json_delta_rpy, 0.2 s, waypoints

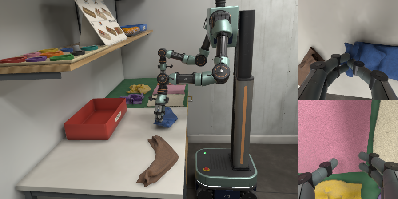R 483 -233 107, 0 0 -100, -1 100 0, 40, tips 0 -29 146, 12 28 147, -12 28 147. L 431 487 60, 12 32 -94, -32 -88 -34, 0, tips 0 7 146, 12 -5 147, -12 -6 147. Base. Camera 234 1766 630, 18 -93 -32, -98 -17 -7

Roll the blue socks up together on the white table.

{"right": {"position": {"x": 0.1, "y": 0.0, "z": -0.1}, "rotation": {"roll": 0.1, "pitch": 0.0, "yaw": 0.0}, "thumb": {"thumb_x": 0.0, "thumb_y": -0.1, "thumb_z": 0.0}, "index": {"index_x": 0.0, "index_y": -0.1, "index_z": -0.3}, "middle": {"middle_x": 0.0, "middle_y": -0.5, "middle_z": -0.3}}, "left": {"position": {"x": -3.5, "y": -10.4, "z": 0.6}, "rotation": {"roll": 6.7, "pitch": -2.5, "yaw": 0.2}, "thumb": {"thumb_x": 0.0, "thumb_y": -15.6, "thumb_z": -7.7}, "index": {"index_x": 0.0, "index_y": 10.1, "index_z": -4.6}, "middle": {"middle_x": 0.0, "middle_y": 12.1, "middle_z": -5.1}}, "base": {"forward": 0.0, "left": -0.1, "turn_left": 0.0}}
